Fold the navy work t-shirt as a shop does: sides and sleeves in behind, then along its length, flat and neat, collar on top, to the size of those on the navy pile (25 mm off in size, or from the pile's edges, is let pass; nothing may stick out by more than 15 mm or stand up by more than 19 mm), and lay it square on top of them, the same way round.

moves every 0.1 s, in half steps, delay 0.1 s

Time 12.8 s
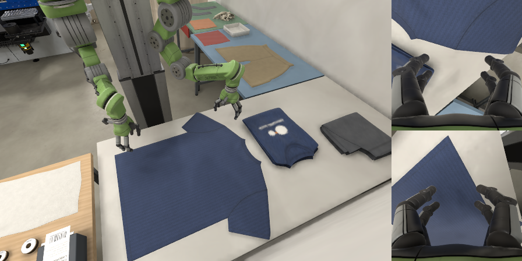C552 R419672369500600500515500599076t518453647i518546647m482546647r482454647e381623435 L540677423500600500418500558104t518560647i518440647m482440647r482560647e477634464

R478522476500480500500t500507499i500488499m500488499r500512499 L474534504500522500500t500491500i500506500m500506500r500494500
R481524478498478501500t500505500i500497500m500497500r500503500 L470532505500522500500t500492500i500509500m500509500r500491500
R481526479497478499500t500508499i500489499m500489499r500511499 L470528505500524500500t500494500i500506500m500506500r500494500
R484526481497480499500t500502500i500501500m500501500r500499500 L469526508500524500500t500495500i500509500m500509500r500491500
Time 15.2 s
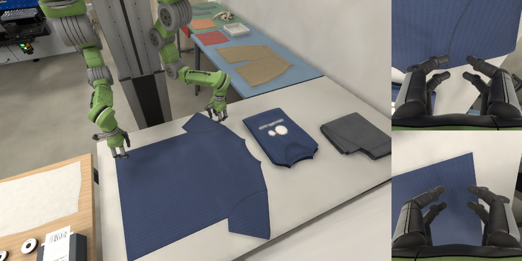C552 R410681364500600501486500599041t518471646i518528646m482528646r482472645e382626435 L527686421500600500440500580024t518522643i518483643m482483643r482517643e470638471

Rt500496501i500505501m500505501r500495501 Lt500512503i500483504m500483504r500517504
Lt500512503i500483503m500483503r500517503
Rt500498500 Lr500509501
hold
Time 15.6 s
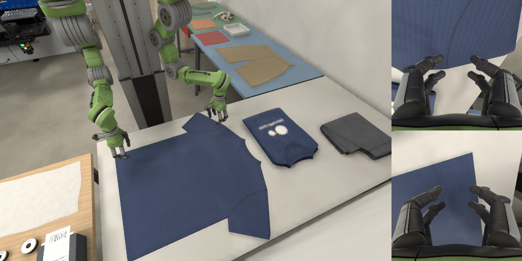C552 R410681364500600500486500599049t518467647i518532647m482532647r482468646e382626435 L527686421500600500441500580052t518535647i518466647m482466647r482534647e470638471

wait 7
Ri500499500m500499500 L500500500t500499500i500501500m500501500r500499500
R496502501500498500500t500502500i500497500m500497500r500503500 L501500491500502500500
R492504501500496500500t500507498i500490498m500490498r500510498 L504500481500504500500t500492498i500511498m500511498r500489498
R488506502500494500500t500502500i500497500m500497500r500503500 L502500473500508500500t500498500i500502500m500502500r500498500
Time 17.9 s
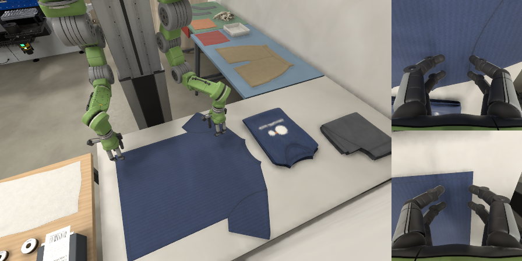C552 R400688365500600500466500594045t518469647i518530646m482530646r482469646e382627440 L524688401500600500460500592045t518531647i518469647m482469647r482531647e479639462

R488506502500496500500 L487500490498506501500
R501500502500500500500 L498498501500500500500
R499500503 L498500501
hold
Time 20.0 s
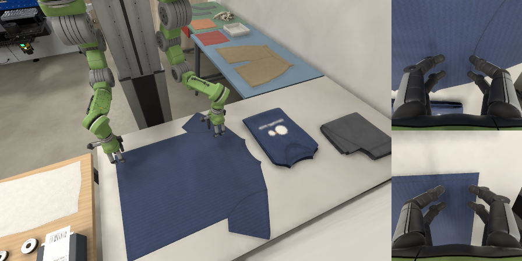C552 R403689361500600500465500594045t518469647i518530646m482530646r482469646e383629436 L523688400500600500461500592045t518531647i518469647m482469647r482531647e479637462

R519502465
R519502465
R516502468
R513502473
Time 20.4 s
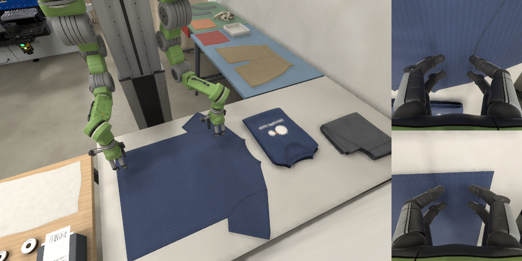C552 R407690352500600501464499593045t518469647i518530646m482530646r482469646e385630426 L523688400500600500461500592045t518531647i518469647m482469647r482531647e479637462

R511500479498498501500
R506500489
hold
R499500503499500498500
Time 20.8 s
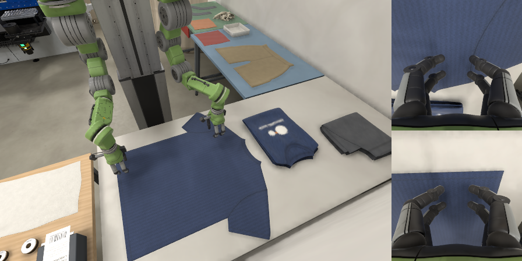C552 R408691349499600500463500593045t518469647i518530646m482530646r482469646e386630423 L523688400500600500461500592045t518531647i518469647m482469647r482531647e479637462

R499498503
hold
B499500501
B493496506
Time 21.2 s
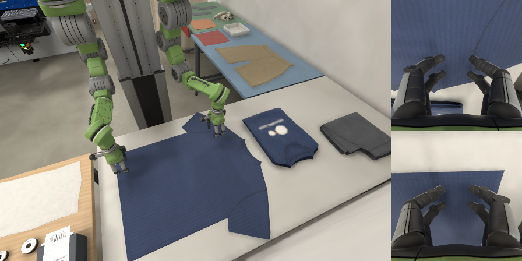C552 R409691349500600500463500593045t518469647i518530646m482530646r482469646e386630423 L523688400500600500461500592045t518531647i518469647m482469647r482531647e479637462

B481489515
B468480525
B458474533
B452470538
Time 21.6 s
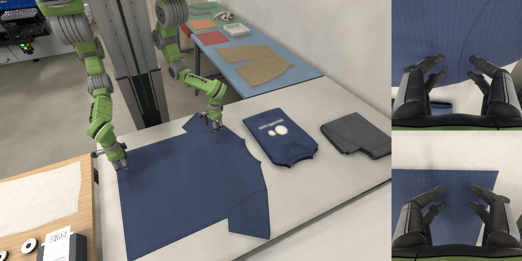C552 R407691355499600500458500591045t518469647i518530646m482530646r482469646e381630427 L519689412500600501456499590045t518531647i518469647m482469647r482531647e472637470

B450470539
B453472537
B462476531
B473483522
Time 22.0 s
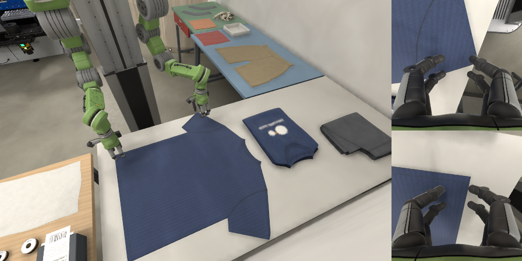C552 R398690370500600499448501585045t518469647i518530646m482530646r482469646e364630438 L502687440501600500446500584045t518531647i518469647m482469647r482531647e448637492

B487492511
hold
hold
hold
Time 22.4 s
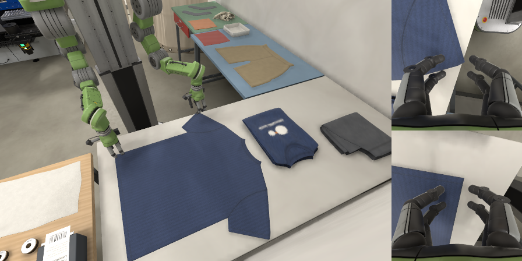C552 R397691371500600500446500584045t518469647i518530646m482530646r482469646e361630439 L500688443500600500444500583045t518531647i518469647m482469647r482531647e445637495

L499498503
hold
hold
hold
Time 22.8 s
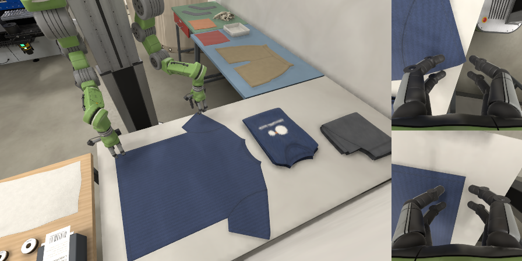C552 R397690371500600500446500584045t518469647i518530646m482530646r482469646e361630439 L500688443500600500444500583045t518531647i518469647m482469647r482531647e445637495

hold
hold
hold
R499502498500504500500 L499504498500504500500
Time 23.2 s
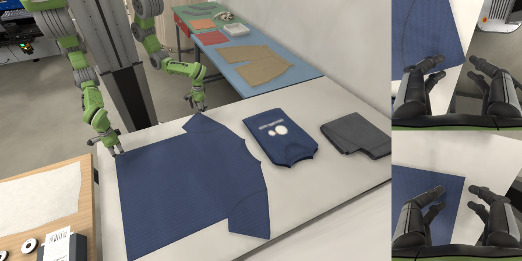C552 R398691371500600500446500584045t518469647i518530646m482530646r482469646e361630439 L500688443500600500444500583045t518531647i518469647m482469647r482531647e445637495

R500508496500506500500 L500510496500508500500
R501512491500508500500 L502516493500510500500
R502514489500512500500 L503520490500512500500
R504514488500514500500 L505522490498514501500
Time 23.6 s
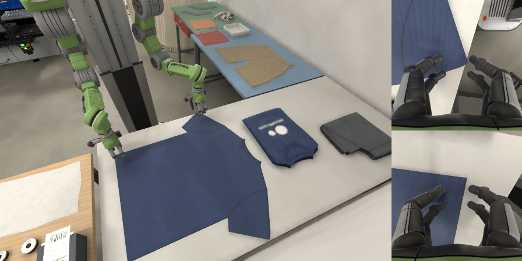C552 R398693369500600500452500588045t518469647i518530646m482530646r482469646e362631437 L501691441500600501450499587045t518531647i518469647m482469647r482531647e446638494

R504516488500512500500 L505522490498514501500
R502514489497512499500 L505520490499514498500
R500514489497512499500 L503520490499514498500
R501512491500510500500 L502518493500512500500
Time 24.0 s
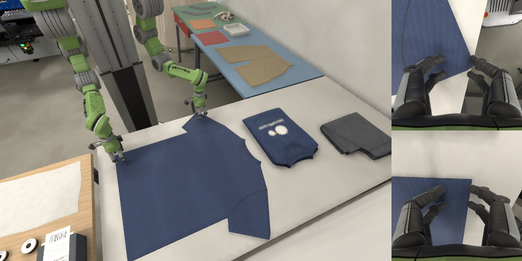C552 R399696366500600500460500592045t518469647i518530646m482530646r482469646e363633435 L502696439500600500459500591045t518531647i518469647m482469647r482531647e447640492

R502510493500508500500 L502514495500510500500
L501506497
hold
hold
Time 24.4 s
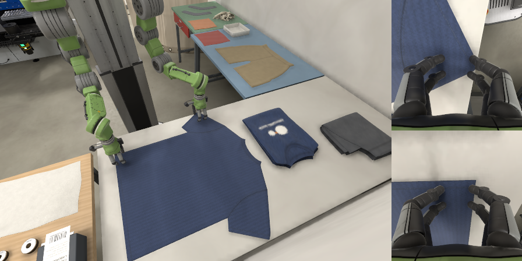C552 R399698365500600500463500593045t518469647i518530646m482530646r482469646e364633434 L502698438500600501463499593045t518531647i518469647m482469647r482531647e448641492

hold
hold
hold
R500502500 L500502500
L498506501
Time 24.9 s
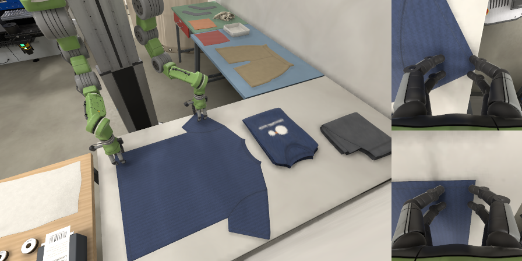C552 R399698365500600500463500593045t518469647i518530646m482530646r482469646e364633434 L502698438500600500463500593045t518531647i518469647m482469647r482531647e448641492

R499502503 L499506503
R499502503 L499506503
R499504503 L498506501
R498504501 L498506501
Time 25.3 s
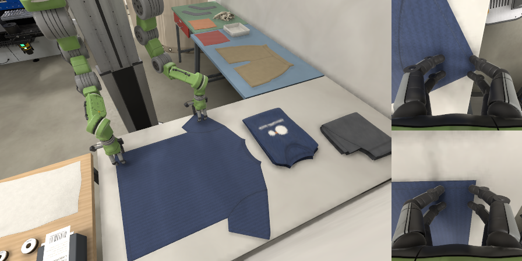C552 R399699365500600500463500593045t518469647i518530646m482530646r482469646e364634434 L502699438500600501463499593045t518531647i518469647m482469647r482531647e448641492

R498504501 L500506500
R498506501 L501506502
R498506501 L499506503
R500504500 L499506503
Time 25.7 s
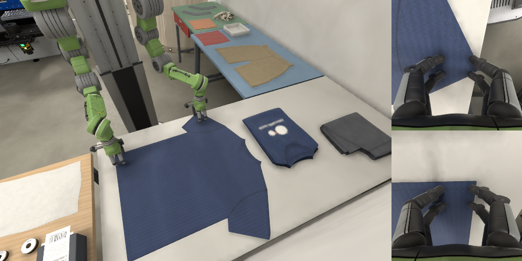C552 R399700365500600500463500593045t518469647i518530646m482530646r482469646e364634434 L502701438500600500463500593045t518531647i518470646m482470646r482531647e448641492

R501502502
R501502502
hold
R501504502 Li500499501
Rr500499501 Lm500499501
Ri500501501m500501501 Li500498501
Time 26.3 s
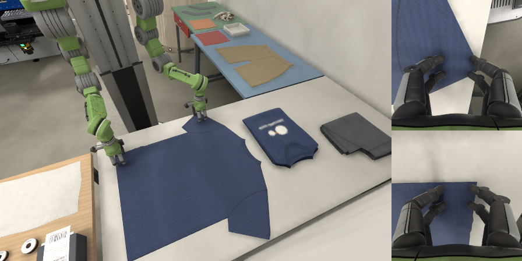C552 R399701365500600499463501593045t518469646i518530646m482530646r482469646e364634434 L502701438500600500463500593045t518531647i518470647m482470646r482531647e448641492

Lm500498501
L499506503500500500500m500498500
Rt500501500i500499500m500499500r500501500 Lt500498500i500501500m500501500r500498500
Rt500505499i500493499m500493499r500507499 Lt500495499i500507499m500507499r500493499
Rt500510498i500486497m500486497r500514497 Lt500491498i500513497m500514497r500487497
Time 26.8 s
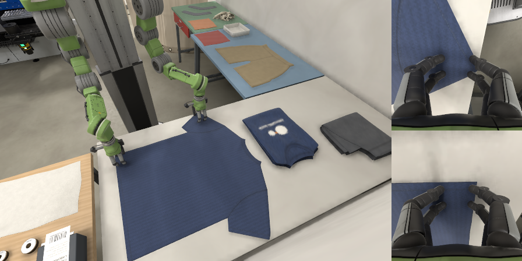C552 R399701365500600500463500593043t518470646i518529646m482529646r482471646e364634434 L502701438500600500463500593043t518529646i518471647m482471647r482529646e448641492

Rt500512497i500482495m500482495r500518495 Lt500488497i500518495m500518495r500483495
Rt500510498i500486496m500486496r500514496 Lr500487497
R498502501t500505500i500494499m500494499r500507499 Lt500495499i500507499m500506499r500494499
R498502501t500501501i500500502m500500502r500500502 L498502501t500499502i500500502m500500502r500500502
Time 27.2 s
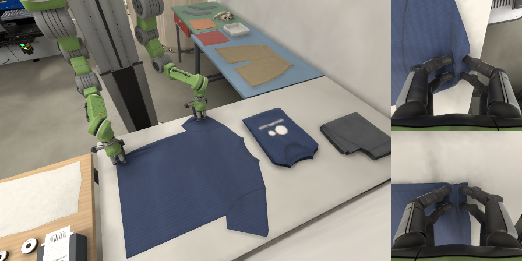C552 R399701365500600500463500593014t518483644i518513642m482513642r482487642e364634434 L502701438500600500463500593015t518518643i518487642m482487642r482514643e448641492

Ri500503503m500503503r500498503 L498504501t500501502i500497503m500497503r500503502
R497504503t500499501r500498502 Li500497502m500497502r500503502
Rt500499501i500502501m500502501r500498501
R499506503i500502501m500502501r500497501 Li500498501m500498501r500502501
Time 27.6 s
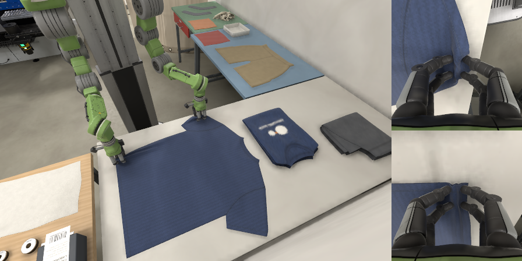C552 R399701365500600499463501593016t518483645i518515645m482515645r482485645e364634434 L502701438500600500463500593017t518518645i518485645m482485645r482516645e448641492

Rt500499501i500503501m500503501 Lt500502501i500497501m500497501r500503501
hold
Rt500497501i500504501m500504501r500496501 Lt500503502i500495502m500496502r500504502
Rt500494502i500507502m500507502r500493502 L499504503t500505502i500493502m500493502r500506502
Rt500493502i500509502m500509502r500491502 Lt500507502i500491502m500492502r500508502
Rt500493502r500492502 Li500492501m500492501
Rt500494501i500508501m500508501r500492501 Lt500506501i500493501m500493501r500507501
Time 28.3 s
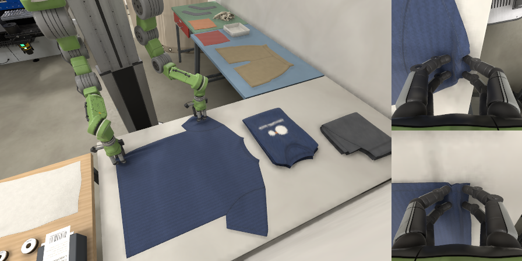C552 R399701365500600499463501593025t518479646i518520646m482520646r482480646e364634434 L503701438500600500463500593026t518521646i518479646m482479646r482521646e448641492

R499506503t500494501i500507501m500507501r500493501 Lt500505501i500494501m500494501
Ri500506501m500506501r500494501 Lt500505501m500495501r500505501
Rt500498501i500502501m500503501r500498501 L496506501t500502500i500498500m500498500r500501500
Rt500506499i500492499m500492499r500508499 Lt500495499i500507498m500507498r500493498
